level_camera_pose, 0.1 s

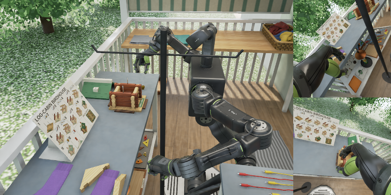R -47 606 1274, -12 95 -28, -90 2 43, 37, tips 15 21 124, 23 72 125, 6 73 125, -10 40 66, -21 39 60. L 26 809 691, -18 97 17, 71 25 -66, 36, tips 15 -22 125, 23 -72 125, 6 -73 126, -10 -40 66, -22 -39 59. Base. Camera 942, -1 53 85, 100 3 0
R488651568488595472410502543037t500500500i500500500m500500500r500500500l500500500 L507702423482597517571525434036t500500500i500500500m500500500r500500500l500500500 B500500500

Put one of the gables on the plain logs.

R488652569489595472410502543037m500501500r500501500 L506702423482597517571525434036 B498510492
